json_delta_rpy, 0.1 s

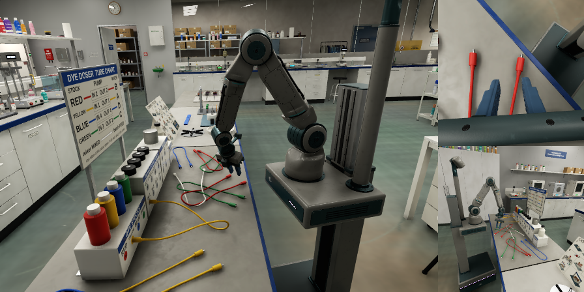R 294 -171 81, -33 -30 -89, -66 75 -1, 31. Base. Camera 581 835 599, -20 -91 -35, -97 22 -3

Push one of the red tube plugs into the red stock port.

{"arm": {"position": {"x": -9.0, "y": -2.7, "z": -3.2}, "rotation": {"roll": -0.1, "pitch": -0.4, "yaw": -2.9}}}
